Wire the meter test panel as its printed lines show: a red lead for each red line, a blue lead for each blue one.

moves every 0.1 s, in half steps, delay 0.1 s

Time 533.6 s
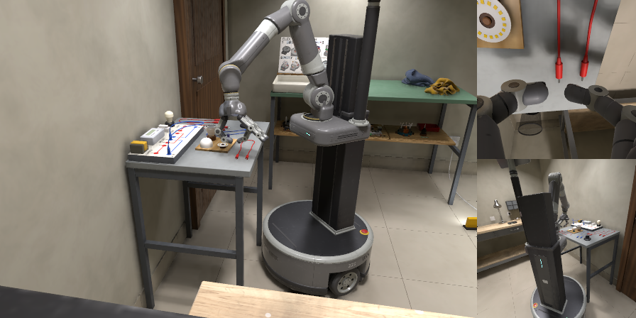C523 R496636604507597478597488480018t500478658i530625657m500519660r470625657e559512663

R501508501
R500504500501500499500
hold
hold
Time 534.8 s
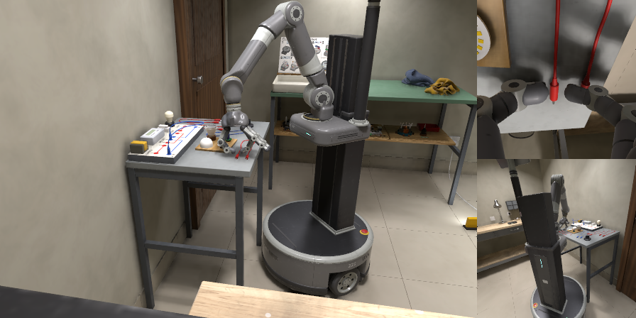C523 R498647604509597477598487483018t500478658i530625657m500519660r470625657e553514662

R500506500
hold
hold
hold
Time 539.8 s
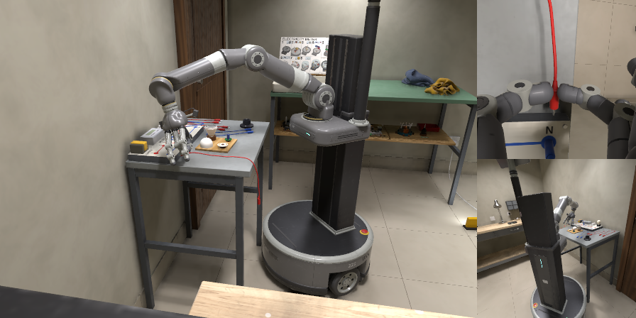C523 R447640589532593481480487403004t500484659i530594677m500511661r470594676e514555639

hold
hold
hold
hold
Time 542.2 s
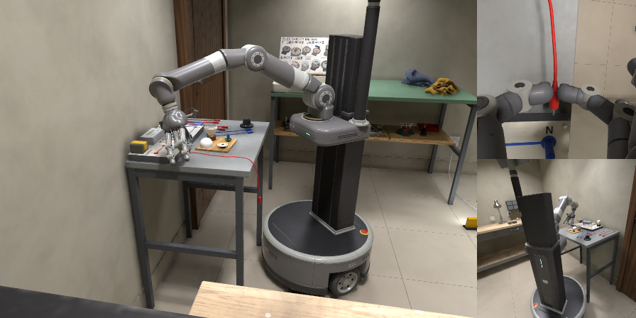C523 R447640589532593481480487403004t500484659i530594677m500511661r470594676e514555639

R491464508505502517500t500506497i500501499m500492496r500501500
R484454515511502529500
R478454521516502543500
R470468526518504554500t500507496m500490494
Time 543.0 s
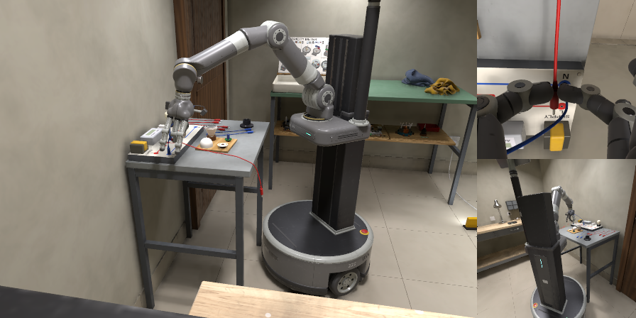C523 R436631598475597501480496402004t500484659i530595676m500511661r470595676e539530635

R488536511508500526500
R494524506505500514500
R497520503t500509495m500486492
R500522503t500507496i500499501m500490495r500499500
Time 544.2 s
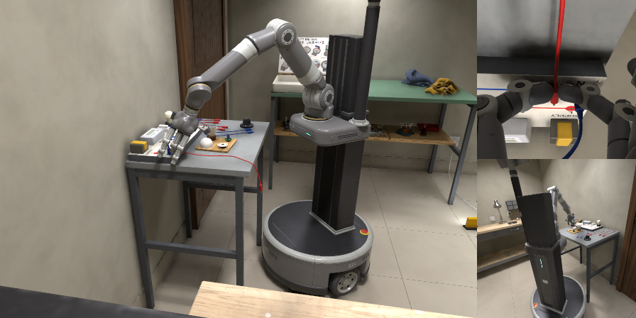C523 R433641600459591506480498402004t500484659i530594677m500511661r470595676e541531630

Rm500490495
R500498500t500508495m500487492r500501500
R503490500500500497500t500510494m500485491
R507474499497500489500t500507496m500489494r500499500
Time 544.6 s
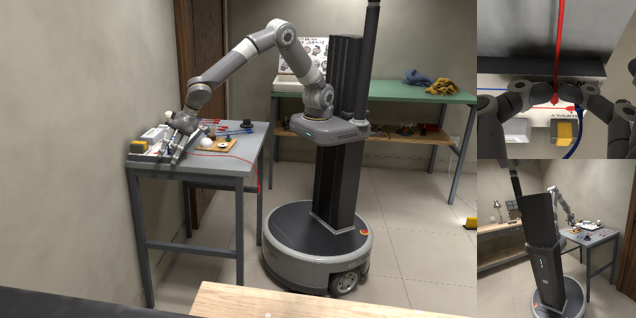C523 R433641600459591506480498402004t500484659i530594676m500511661r470595676e541531630

R513454499495500477500m500490495
R518444499492500466500m500489494
R527446496490498457500t500508495m500487492
R531454495487498452500t500510494m500485491r500501500
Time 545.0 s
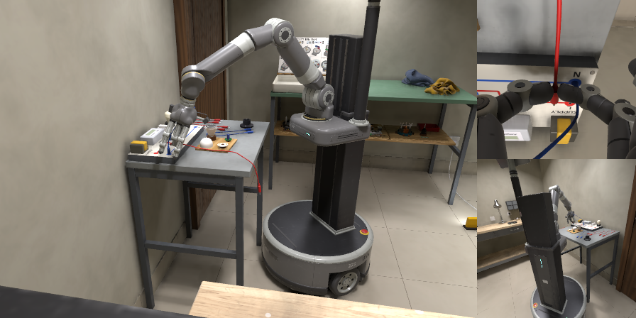C523 R437633600474597503480498402004t500484659i530595676m500511661r470594676e538530635

R531470495486498447500t500511493m500483489
R533488494486498444500t500512492m500481488
R530512494487500449500
R526536495490500457500
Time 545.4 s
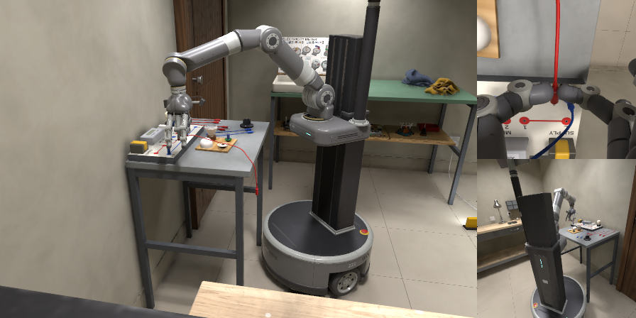C523 R445626598512599493481496402004t500484659i530595676m500511661r470595676e527538639

R517552498492500472500
R508554500496500484500
R504542502t500511493m500484490r500499500
R501528499t500508496i500499501m500489494
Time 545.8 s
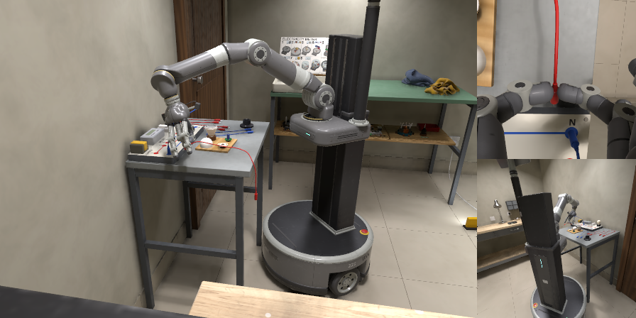C523 R449636597533594488480494402004t500484659i530595676m500511661r470595676e517550640

R500514500t500506496m500490495
hold
hold
hold
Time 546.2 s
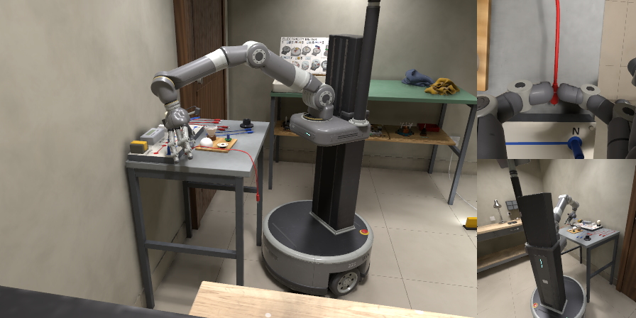C523 R449640597534593488480495402004t500484659i530594677m500511661r470594676e516552640

hold
hold
hold
hold
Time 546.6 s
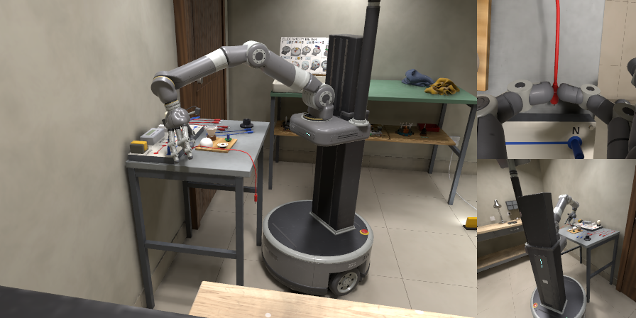C523 R449640597534593488480494402004t500484659i530594677m500511661r470594676e516552640

R492494500t500509495i500501499m500487492r500501500
R482490501m500486492
R480494502
R482498504
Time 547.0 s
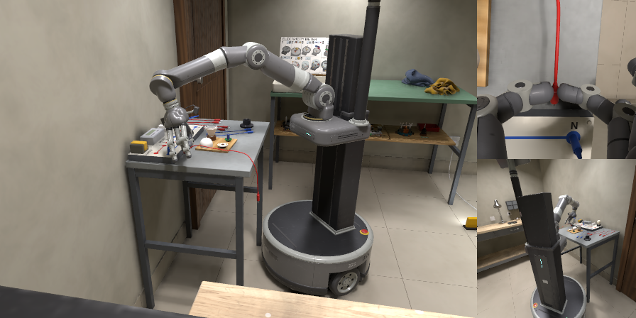C523 R447638597533593488480494402004t500484659i530594676m500511661r470595676e515553640

R487494504503500509500
R490490504504500518500
R491486503504500524500t500510494m500485491
R489488503505502526500t500512493m500482489
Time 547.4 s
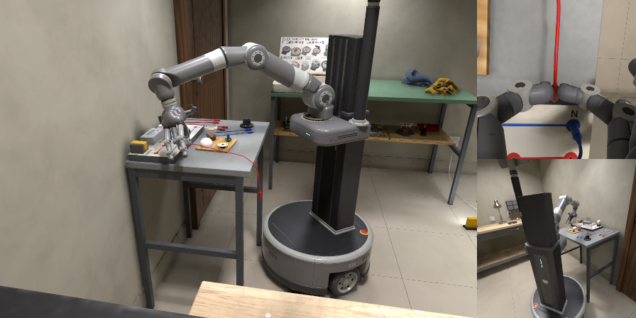C523 R444637598527596489480495402004t500484659i530595676m500511661r470595676e516552640

R486490502505502526500t500514492m500480487
R486490502505500526500t500512493i500499501m500482489r500499500
R487492504505500526500t500514491m500480487
R484494504504502527500t500515490m500477485
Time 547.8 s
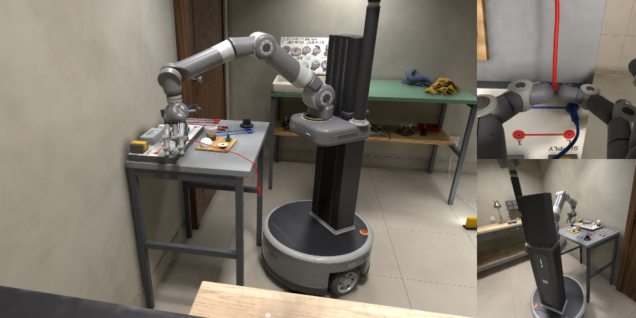C523 R441635599509599493480495402003t500484659i530595676m500511661r470595676e524542639

R484496504505502528500t500512492i500498501m500482489r500499501
R486500502505500526500i500499500
R490500501502500514500t500514491m500479487
Rt500513492m500480488
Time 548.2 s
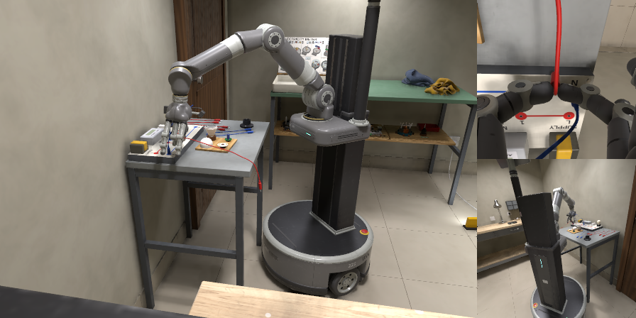C523 R437635600488599497480494402003t500484659i530593677m500511661r470593677e532534638

Rt500510494i500499500m500485491r500499500
Ri500501500
Rr500501499
hold
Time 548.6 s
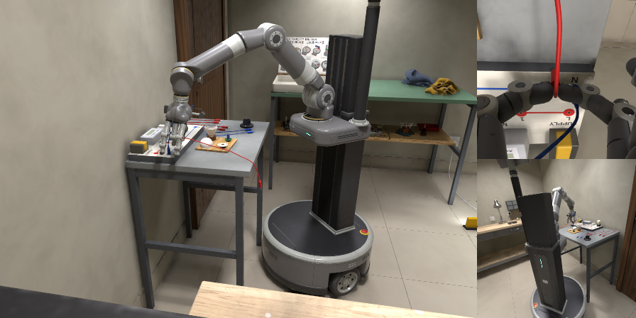C523 R437635600487599497480494402003t500484659i530592677m500511661r470592677e532534638

hold
R503498500t500511493m500483490
R506494500i500501500r500501500
R504488502501500501500
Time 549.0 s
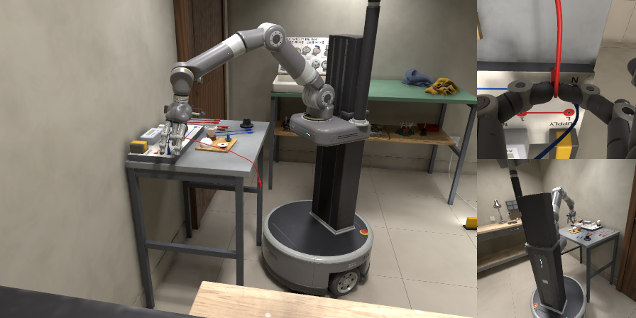C523 R437634600487599497480494402003t500484659i530594677m500511661r470594677e532534638

R500486503
R488476511
R475460523503500500500
R459448539
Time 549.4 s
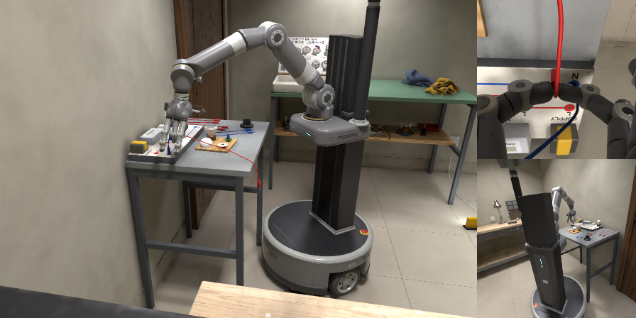C523 R436631601486599498480495402003t500484659i530595677m500511662r470595676e533533639

R445448550504500502500
R441460554506500503500t500512492m500481488
R445478552506502503500t500514491m500478486
R457502541t500516489m500476483
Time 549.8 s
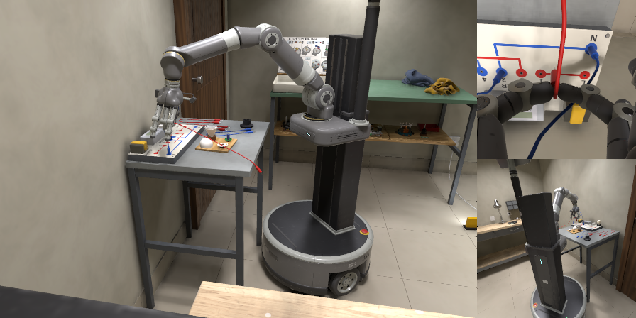C523 R425620611485599501481498402003t500484659i530595677m500511662r470595677e528536642

R470526529501500501500t500518488m500473481
R483540514t500520486m500471478
R494542506501500501500t500517489i500499500m500475483r500498501
R499536501t500514491i500497501m500480487r500495502
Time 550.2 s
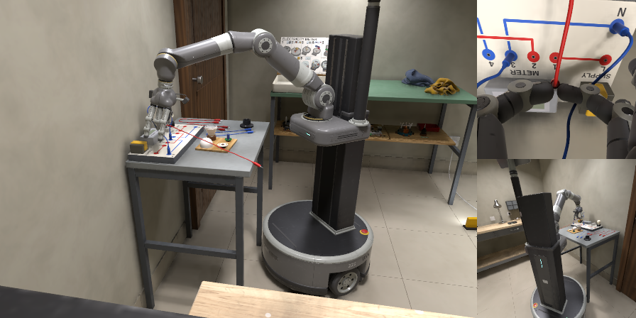C523 R418626618485599503480499402003t500485660i530595677m500511661r470594677e522541643

R501522499t500512492m500483489r500497501
R501512499i500499500r500499500
Rr500502499
R500500500i500501499r500503499
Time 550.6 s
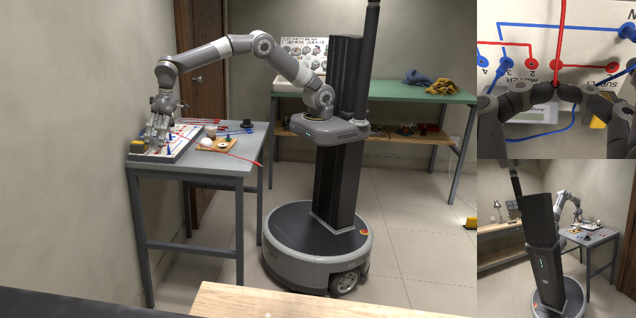C523 R418630618484599503480500402003t500485660i530592677m500511661r470591678e522542643

hold
hold
R500498500
R500492500
R500482500
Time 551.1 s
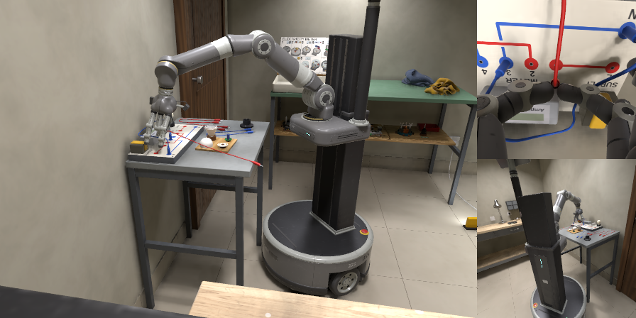C523 R418630618484599503480500402003t500485660i530593677m500511661r470594677e522542643

R506464497
R514450495499500496500
R529442487497500491500
R544446477495500489500t500513492i500501500m500481488
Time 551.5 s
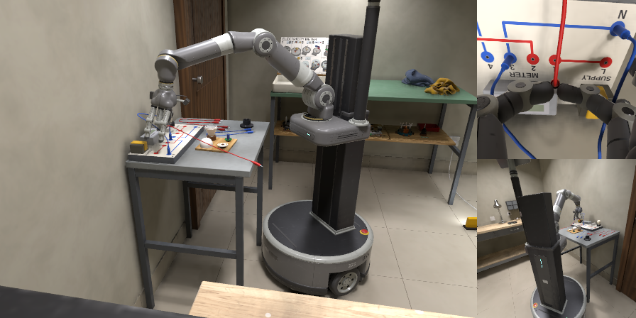C523 R420623617485599502480499402003t500485660i530593677m500511661r470594677e524540643

R566462468493500484500t500515491m500478486r500501499
R579484464492498480500t500517489i500501500m500475483
R575514462492498480500t500518487m500473480
R563538468495500483500t500520485m500471478
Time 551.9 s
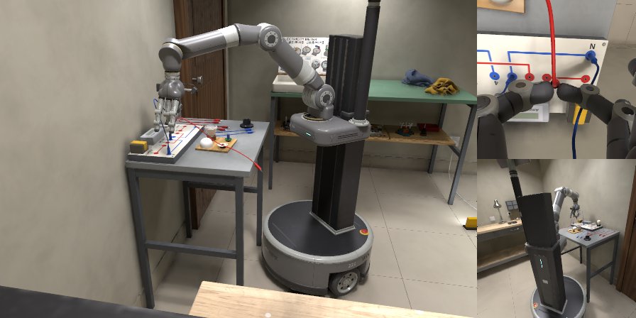C523 R433614611496600497481496402003t500484660i530594676m500510661r470594676e529534644

R544558477496500487500i500499500m500471479r500499501
R527566485497500491500t500518487m500474482
R514562495t500515490i500498501m500479486r500497501
R504550499t500512492i500498501m500483490
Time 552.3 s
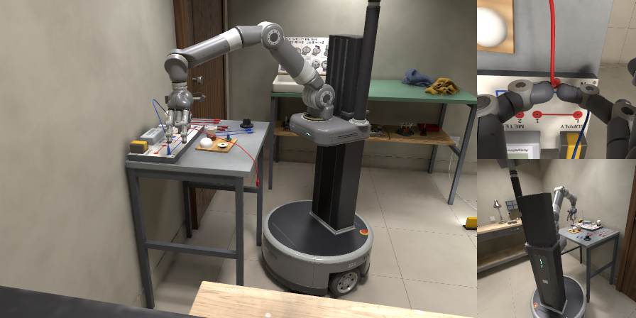C523 R444626605505600494480495402003t500484660i530594677m500510661r470594676e530534643

R500532500t500513491i500499500m500482488r500499500
R499520501m500482489r500501500
R494510503t500512492i500502499m500483490
R487502504r500501500
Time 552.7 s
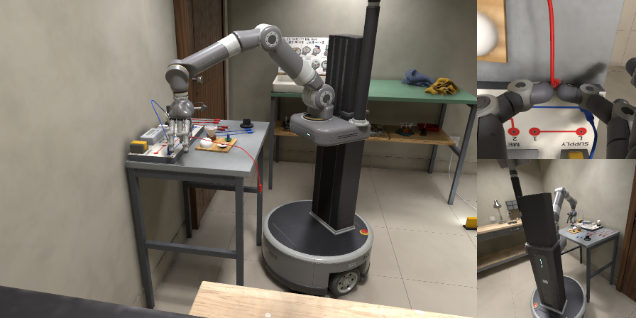C523 R444634605506600494480495402003t500484660i530592677m500510661r470593677e528535642

R484498504499500501500
R486498502500500503500
R487496501501500510500
R487496501504500516500
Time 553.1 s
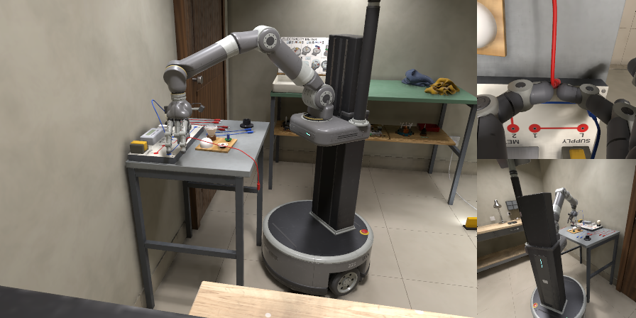C523 R441634605505600494480495402003t500484660i530594676m500510661r470594677e527537642

R487494504504502518500
R487498504504502518500
R487498504504500518500
R490500501504500516500t500511493i500501500m500485490r500501499
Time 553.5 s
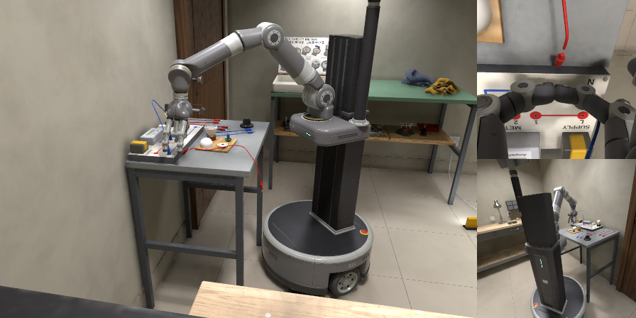C523 R438634606492600496480495402000t500488658i530594676m500505659r470594677e531533642

R493500501t500513492m500481488
R497500500500500503500t500515490m500479485
R500500500t500517489m500476483
Rt500518488m500474481
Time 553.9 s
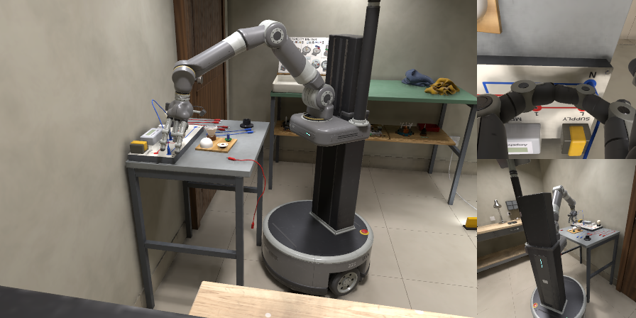C523 R436634607485599498480495402000t500488657i530595676m500505658r470594676e533531641

Rt500517488i500499500m500475481r500499501
Rt500513490i500492503m500479485r500492503
Rt500509493i500491503m500485490r500491503
Rt500505495i500491503m500490493r500491503
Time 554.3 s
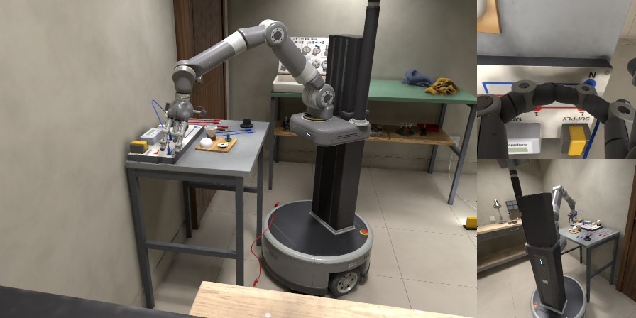C523 R436634606485599498480495402000t500489657i530592677m500505658r470592677e533531641

Rt500502497i500491503m500496497r500491503
Rt500498499m500502500
Rt500498500i500509497m500503501r500509497
Ri500518493r500519493
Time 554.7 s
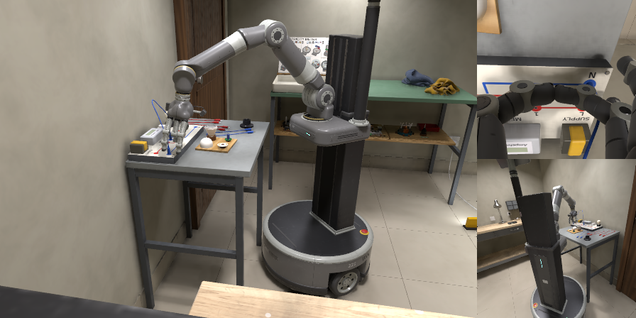C523 R436634606485599498480495402000t500487657i530581681m500506658r470581681e533531641

Ri500521491r500521491
Rt500508495i500517492m500489493r500516492
Rt500515491i500508496m500478485r500508496
R500498500t500517489i500501499m500476481r500502499
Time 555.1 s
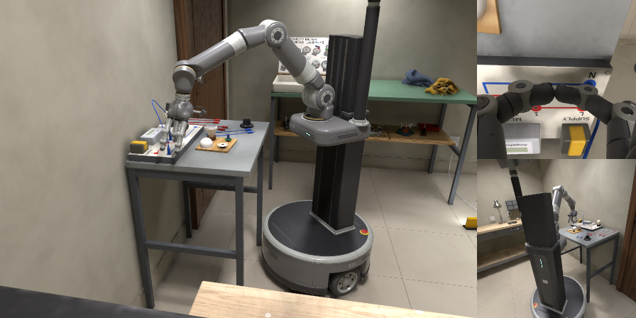C523 R436634606485599498480495402000t500486656i530603672m500507658r470602672e533531641

R500490500t500509494i500504498m500486489r500504498
R500478500t500495500i500513491m500504499r500513491
R500460500t500486502i500516489m500517503r500516489
R503444500t500485503i500514489m500519504r500515489
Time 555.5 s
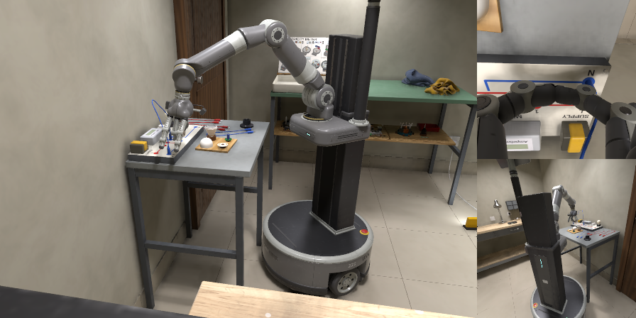C523 R436631606485599498480495402000t500488655i530610668m500506656r470610668e534531641

R513438496t500490502i500509493m500513504
R527444494500500497500t500496501m500505502
R550460486500500494500t500500501m500500501r500502498
R573478481500500492500t500501501m500499500
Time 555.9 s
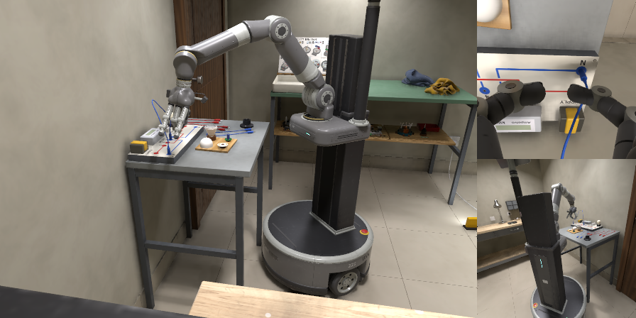C523 R439619606485599498480495402025t500475657i530624657m500523660r470623659e539527643

R594490474500500489500t500502501m500498500
R607496470499500487500t500502500
R611500469499500487500r500503497
R614500469500500486500m500499500
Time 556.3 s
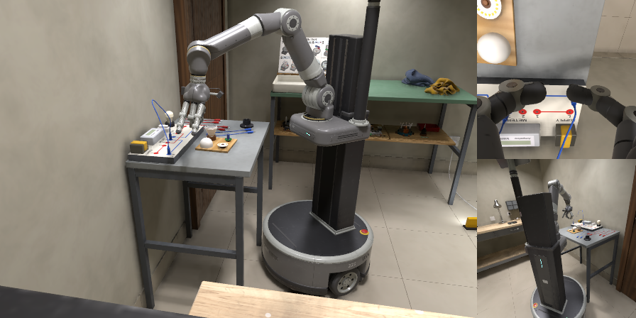C523 R459616600492600497480495402022t500476658i530625657m500521660r470623659e549519645

R615500468500500486500t500501500
R614500469500500486500m500499500
R614500469500500486500t500502500m500499500
R615502468500500486500
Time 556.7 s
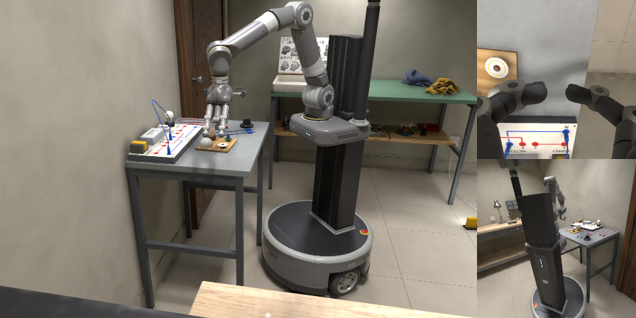C523 R485616593501600497480497402020t500477658i530625657m500521660r470623659e561514647

R615500468499500487500t500501500
R614500469499500487500
R614500469499500484500
R613500468499500484500
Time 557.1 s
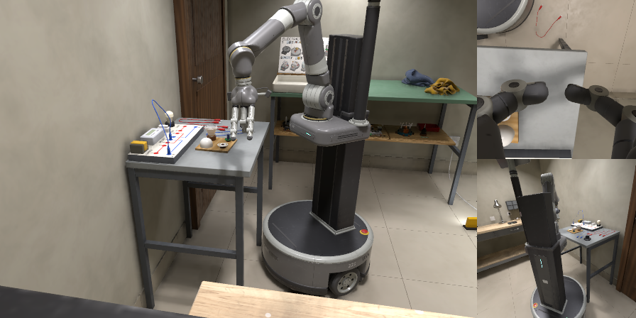C523 R511616585510599496480498402019t500478658i530625657m500520660r470622659e571510651

R611500469499500487500
R610500470499498487500
R597500474499498487500
R577500479499500490500
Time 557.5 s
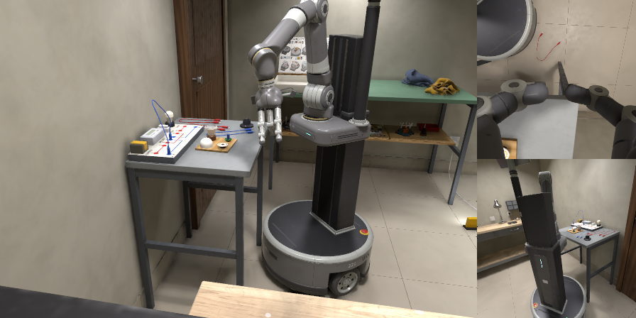C523 R536616578520598495480499402019t500478658i530625657m500520660r470622659e577508653

R553500486499500493500
R531500489
R514500495500500497500
hold
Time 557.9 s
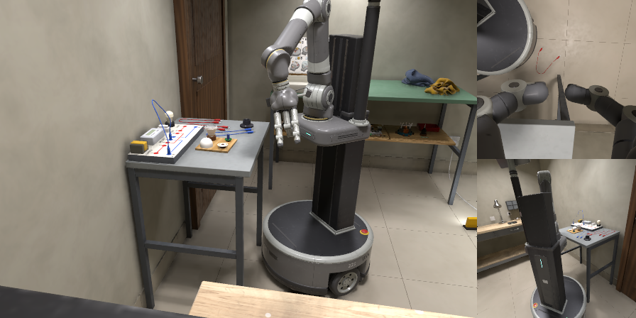C523 R549616574524597495480500402019t500478658i530625657m500520660r470622659e580508654

hold
hold
B497500500
B488500500
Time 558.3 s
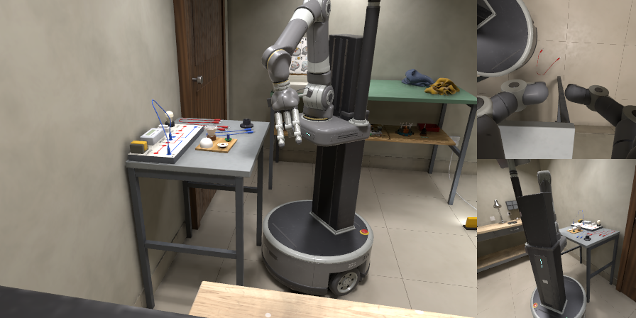C523 R550616574525597495480500402019t500478658i530625657m500520660r470622659e580508654

B475500500
B463500499
B453500499
B446500499
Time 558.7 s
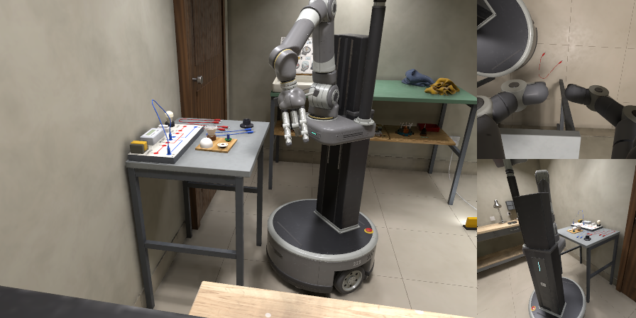C523 R559616578525597495480500402019t500478658i530625657m500520660r470622659e589508658

B441500499
B439500499
B440500500
B444500500
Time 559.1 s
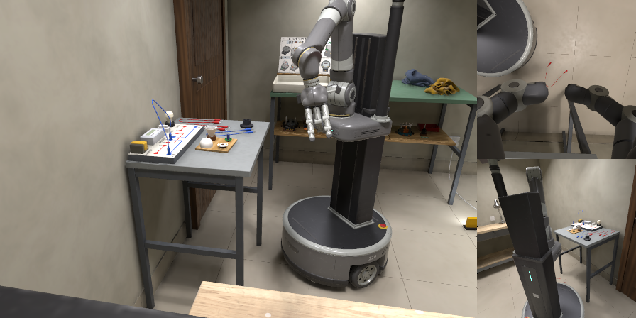C523 R582616589525597495480500402019t500478658i530625657m500520660r470622659e612508669

B452500499
B461500499
B472500500
B484500500
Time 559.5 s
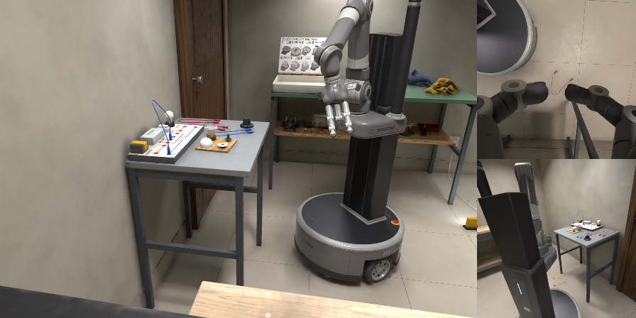C523 R604616599525597495480500402019t500478658i530625657m500520660r470622659e635508679

hold
hold
hold
hold
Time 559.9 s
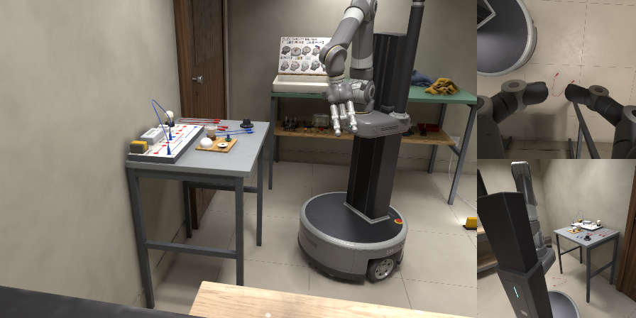C523 R606616600525597495480500402019t500478658i530625657m500520660r470622659e636508679

hold
R500504500
R500508500e500508500
R500514500e501516501
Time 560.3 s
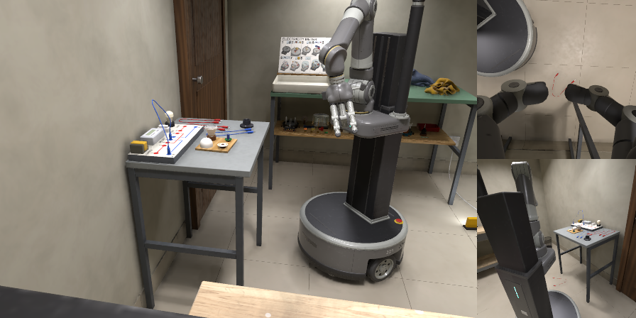C523 R606616600525597495480500402019t500478658i530625657m500520660r470622659e636508679

R500520500e501524501
R500526500e501528501
R500534500e500534500
R500540500e500538500
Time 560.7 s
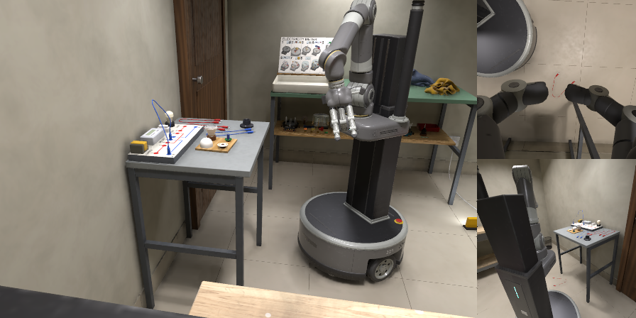C523 R606621600525597495480500402019t500478658i530625657m500520660r470622659e636513679

R500544500e499540499
R500548500e497540497
R500546500e499540499
R500542500e500540500
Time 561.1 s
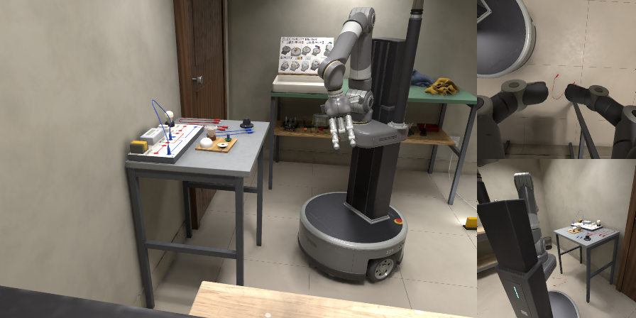C523 R606632600525597495480500402019t500478658i530625657m500520660r470622659e636524679

R500538500e501540501
R500540500e501540501
R500540500e500540500
R500538500e501540501
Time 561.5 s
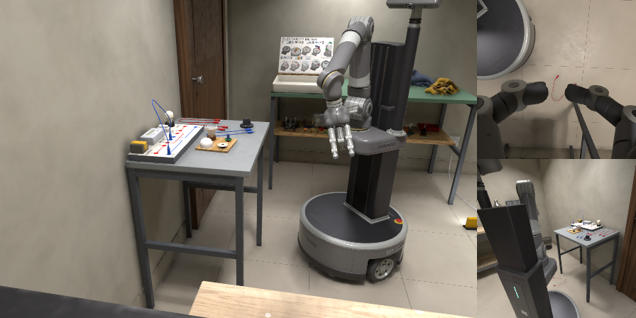C523 R606640600525597495480500402019t500478658i530625657m500520660r470622659e636531679

R499538501e501540501
R500540500e500540500
R500540500e500540500
R500540500e500540500
